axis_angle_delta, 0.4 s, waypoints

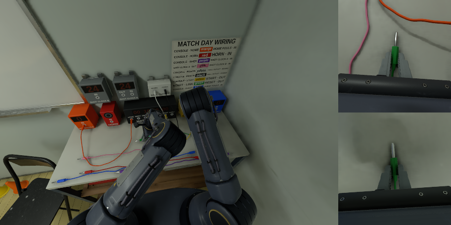R 503 -344 15, 1 -42 -91, -100 -3 0, 13. L 509 87 15, -5 42 -90, 99 13 0, 13. Base. Camera 53 -14 726, 68 -11 -72, -16 -99 0

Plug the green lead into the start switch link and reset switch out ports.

right position: 0.2 0.9 1.5; rotation: 0.04 -0.21 0.98 12.8; gripper: 0.0
left position: -0.9 -1.2 6.6; rotation: -0.10 -0.25 -0.96 2.1; gripper: 0.0
base: 0.0 0.0 0.0
